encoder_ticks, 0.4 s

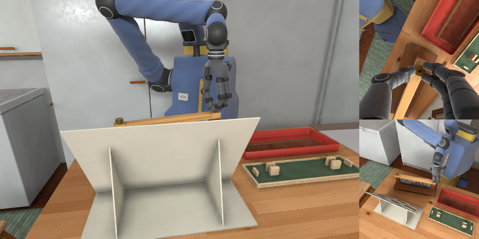R joints 133 3 -91 110 -75 40 145, 484 209 1041, 0 -1 -100, 54 84 -1, 14, tips 0 -20 176, 15 17 177, -15 16 177. Torso joints 450. Base. Camera 1318 403 1283, -87 -36 -33, -37 93 -2
3558,2083,1015,3299,1194,2508,3695,14,0,-20,176,15,17,177,-15,16,177,450,0,0,2048

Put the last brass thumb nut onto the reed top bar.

3577,2082,994,3304,1228,2517,3684,16,0,-22,176,15,19,177,-15,18,177,450,0,0,2048
